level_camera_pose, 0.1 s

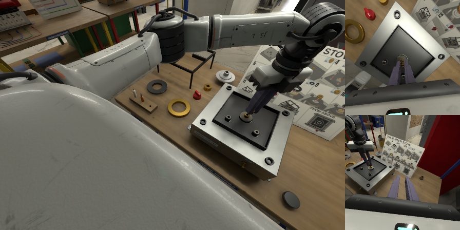R 504 188 15, 16 56 81, 98 0 -19, 19. L 284 361 288, 0 100 0, 98 0 17, 13. Base. Camera 1301, 0 81 59, 100 0 0
R626547254516556581598500481019 L571590322500600500598500517013 B500500500

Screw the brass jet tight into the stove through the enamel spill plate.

L571592322500600499598501517000
